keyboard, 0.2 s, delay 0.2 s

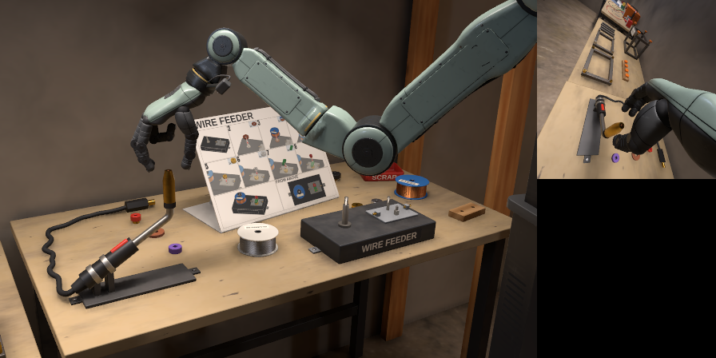R -199 405 1184, -1 100 1, -99 0 -11, 53, tips 20 20 149, 31 92 150, 8 93 150, -13 48 78. Base. Camera 675, 1 35 94, 100 -2 0

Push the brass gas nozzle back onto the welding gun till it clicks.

> r11 w1 z8
